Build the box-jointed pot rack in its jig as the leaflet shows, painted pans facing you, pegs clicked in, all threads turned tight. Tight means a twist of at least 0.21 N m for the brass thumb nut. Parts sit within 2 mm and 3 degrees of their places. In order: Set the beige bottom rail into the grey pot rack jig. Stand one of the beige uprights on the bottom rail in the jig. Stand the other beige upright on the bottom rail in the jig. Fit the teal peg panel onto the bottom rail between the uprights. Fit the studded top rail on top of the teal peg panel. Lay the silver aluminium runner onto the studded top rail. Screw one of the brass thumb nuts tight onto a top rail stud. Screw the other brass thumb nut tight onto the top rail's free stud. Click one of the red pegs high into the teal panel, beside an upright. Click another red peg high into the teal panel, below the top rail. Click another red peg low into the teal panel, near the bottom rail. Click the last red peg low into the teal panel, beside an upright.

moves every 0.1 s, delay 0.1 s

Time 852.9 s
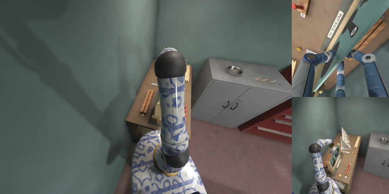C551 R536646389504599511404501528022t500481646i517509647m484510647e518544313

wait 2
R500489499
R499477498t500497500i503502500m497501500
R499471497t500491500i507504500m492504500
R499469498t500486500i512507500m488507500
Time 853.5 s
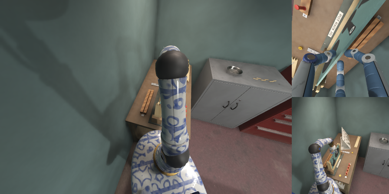C551 R536639389504599511404501528025t500479646i518510647m482510647e518542310

R500471500t500484500i515509500m485509500
R500476500t500483500i516509500m484509500
R500486500t500483500i516509500m484509500
Rt500483500i515509500m485509500
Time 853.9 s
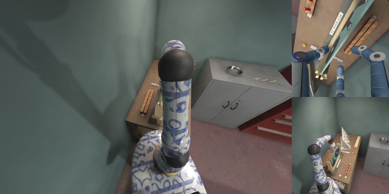C551 R536627388504599511404501528065t500459646i535520647m465520647e520539305

R500500500t500489500
hold
hold
hold
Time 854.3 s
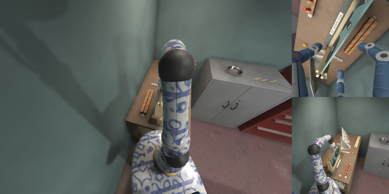C551 R536627388504599511404501528093t500445646i547527647m453527647e520539305

hold
R500501501
hold
R500500500
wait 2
B499499500
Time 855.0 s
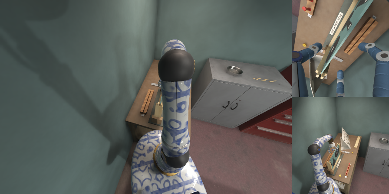C551 R536627388504599511404501528093t500445646i547527647m453527647e520539305

B497495500
B493489500
B490484500
B487479500
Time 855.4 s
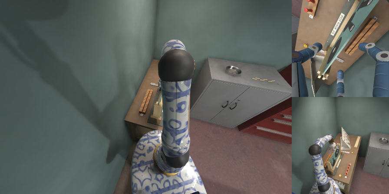C551 R536627388504599511404501528093t500445646i547527647m453527647e520539305

B484475500
B481471500
B478467500
B476464500
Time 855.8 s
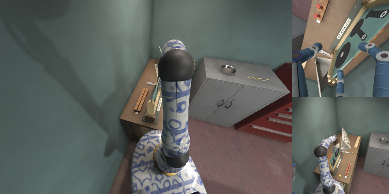C551 R536627388504599511404501528093t500445646i547527647m453527647e518539306

B475462500
B475460500
B474459500
B473459500
